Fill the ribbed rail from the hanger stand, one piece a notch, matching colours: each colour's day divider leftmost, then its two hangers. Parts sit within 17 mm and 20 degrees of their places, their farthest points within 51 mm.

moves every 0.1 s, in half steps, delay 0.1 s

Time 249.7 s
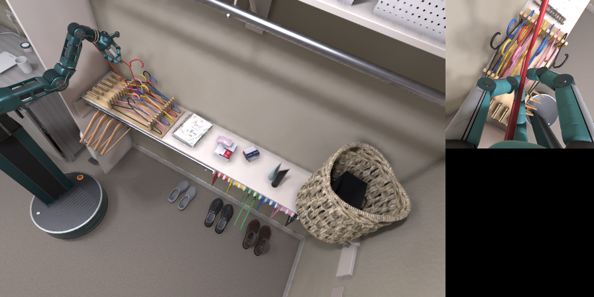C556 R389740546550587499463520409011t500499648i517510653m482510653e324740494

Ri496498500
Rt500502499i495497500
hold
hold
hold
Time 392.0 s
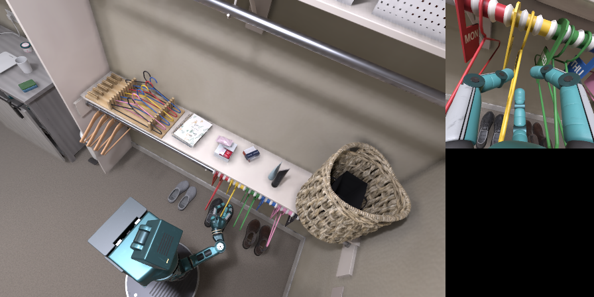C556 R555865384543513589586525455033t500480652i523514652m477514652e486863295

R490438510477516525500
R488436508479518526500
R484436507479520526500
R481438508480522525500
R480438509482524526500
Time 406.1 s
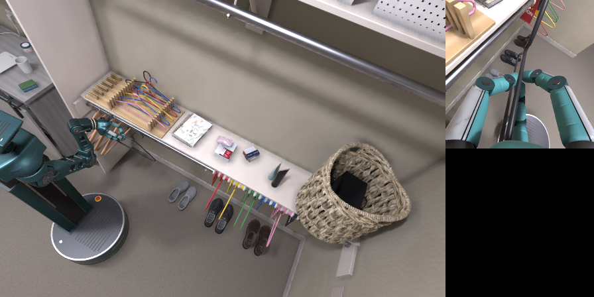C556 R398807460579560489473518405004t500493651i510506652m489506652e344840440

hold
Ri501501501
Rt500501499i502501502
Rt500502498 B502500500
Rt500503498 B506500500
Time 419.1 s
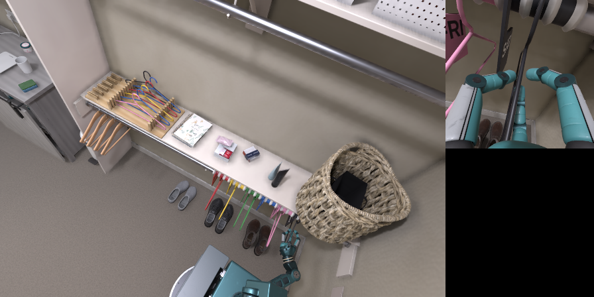C556 R660875352541510591587526458020t500485651i518510651m483510651e594854266

Rt500498501m494503501
hold
hold
hold
R494498485
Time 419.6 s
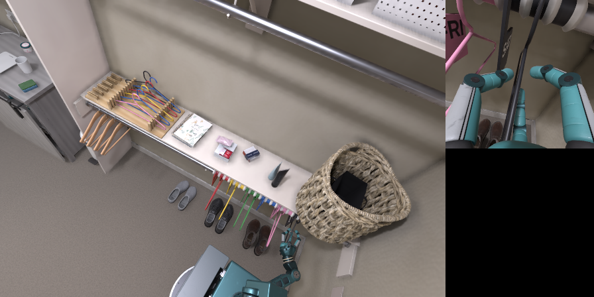C556 R660875352541510591587526458033t500480653i523513652m477514652e594854266

R487496469
R479494455
R474490446
R467480432
R459470423
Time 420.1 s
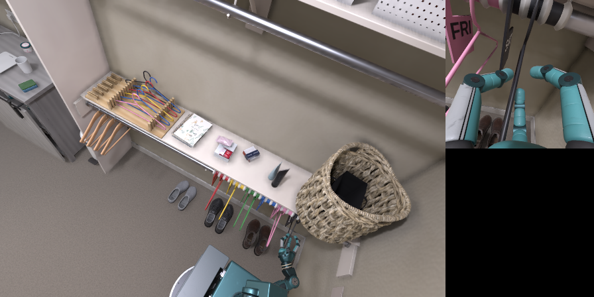C556 R656873342541511590587526457033t500480653i523514652m476514652e588857261

R458462431496502502500
R466458450491506505500
R478448482483510512500
R487440510479516517500
R490430522478520521500
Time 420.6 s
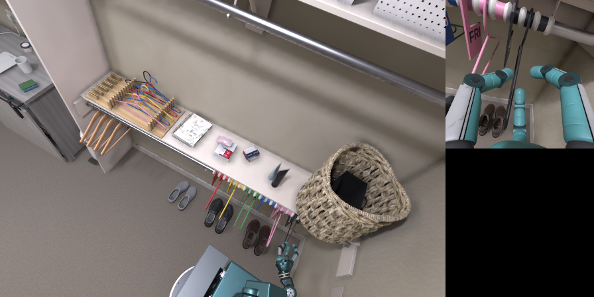C556 R647862330545521587583527450033t500480653i523514652m476514652e573862254

R487422520480522522500
R485416516481524521500
R483414512482526519500
R482414513485528519500
R480414515487528520500
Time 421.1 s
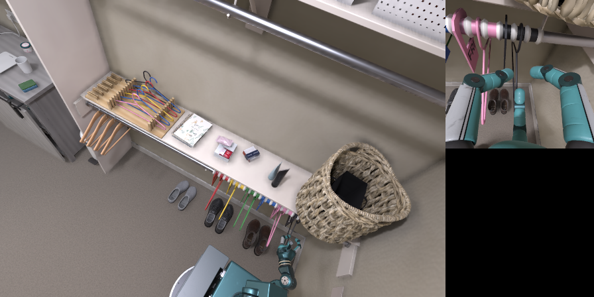C556 R644842333556545570565529429033t500480653i523514652m476514652e575862257

R482420516489528520500
R483428515492526517500
R487448513496522512500
R491466508498514509500
R495484503501508506500
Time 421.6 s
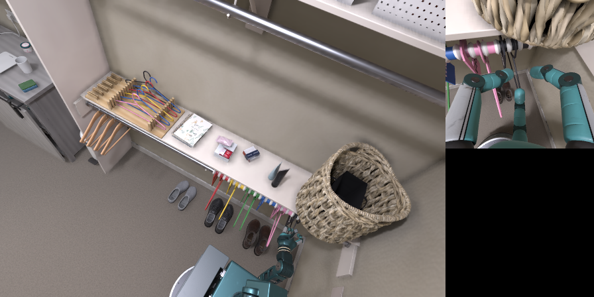C556 R640825337563558553543531415033t500480653i523514652m476514652e586856271

hold
R501500498500500500500
R501500498
hold
hold
B498500500
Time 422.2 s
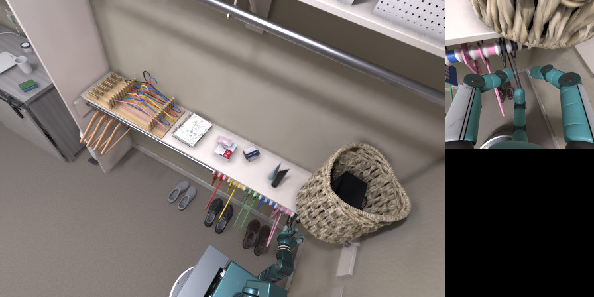C556 R640824337563559551541531414033t500480653i523514652m476514652e588854274

B494500500
B489500500
B484500501
B480500501
B476500501
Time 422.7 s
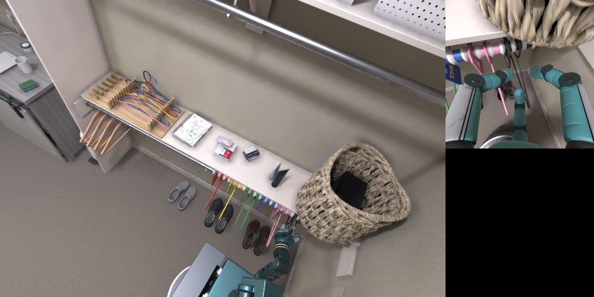C556 R636824339563558552541531414033t500480653i523514652m476514652e584854276

B472500501
B467500501
B463500501
B459500502
B455500502
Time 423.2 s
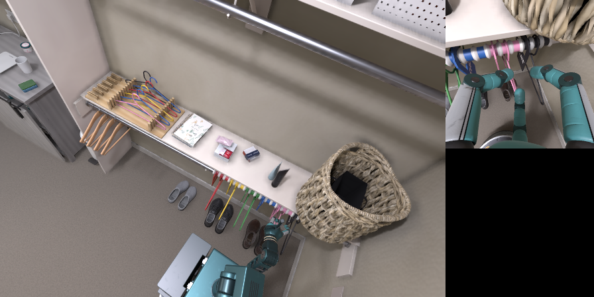C556 R624824347562559552541531415033t500480653i523514652m476514652e571854284

B451500502
B447500502
B444500502
B441500502
B438500502
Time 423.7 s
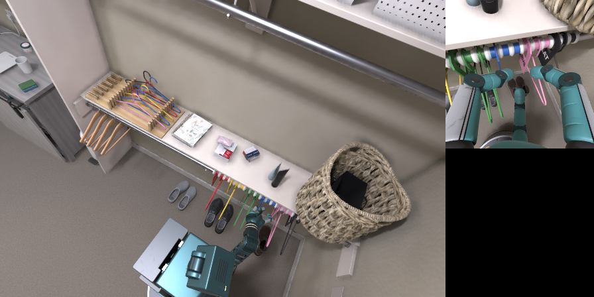C556 R598824363562558552542531415033t500480653i523514652m476514652e549854298

B435500502
B433500502
B430500502
B428500503
B426500503
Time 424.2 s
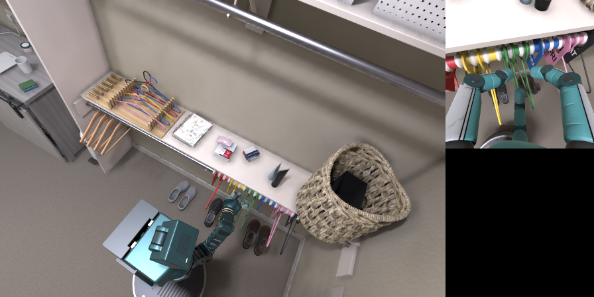C556 R572824380562558553542531415033t500480653i523514652m476514652e521854316

B424500503
B423500503
B422500503
B421500503
B421500502
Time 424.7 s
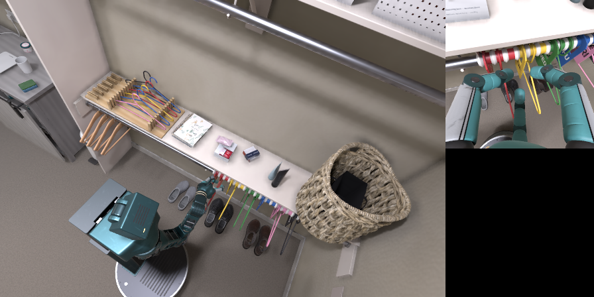C556 R537824401561558553543531415033t500480653i523514652m476514652e487854336

B420500503
B420500503
B420499503
B421499503
B421500502
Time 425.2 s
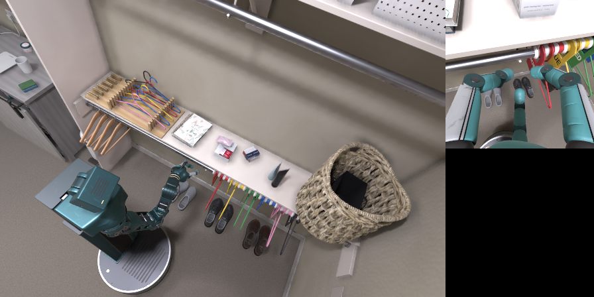C556 R501824423561558554544531416033t500480653i523514652m476514652e451854358

B423500500
B424500501
B425500503
B427500502
B429500503
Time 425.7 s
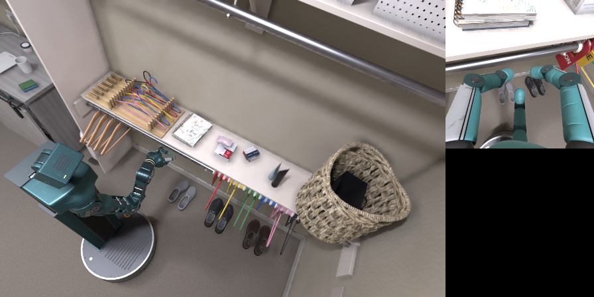C556 R462824445560558554545531416033t500480653i523514652m476514652e416854378

B431500503
B433500503
B436500502
B440500502
B442500502
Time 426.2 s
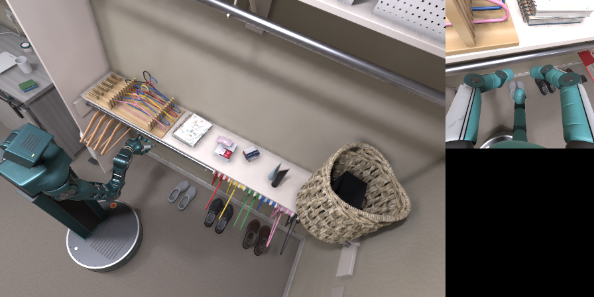C556 R431824463560558555545531417033t500480653i523514652m476514652e386854395

B446500502
B449500502
B453500502
B456500501
B460500501
